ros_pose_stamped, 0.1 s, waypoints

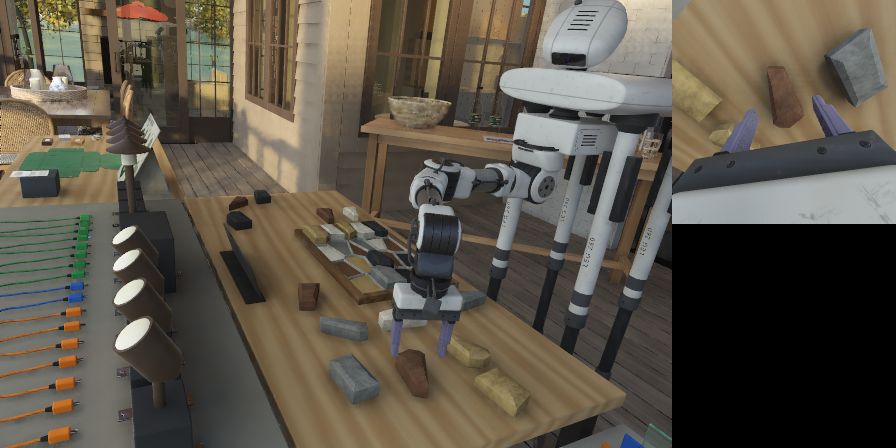R 811 340 71, 1 0 -100, 94 -34 1, 76. Base. Camera 1280 914 564, -41 -84 -35, -91 41 8
pose: {position: {x: 0.8112, y: 0.3401, z: 0.0707}, orientation: {x: 0.819, y: 0.574, z: 0.004, w: 0.003}}
gripper: {position: 0.0760}
base: {forward: 0.0000, left: 0.0000, turn_left: 0.000}

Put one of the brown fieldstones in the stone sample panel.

pose: {position: {x: 0.8126, y: 0.3405, z: 0.0449}, orientation: {x: 0.821, y: 0.571, z: 0.003, w: 0.003}}
gripper: {position: 0.0600}
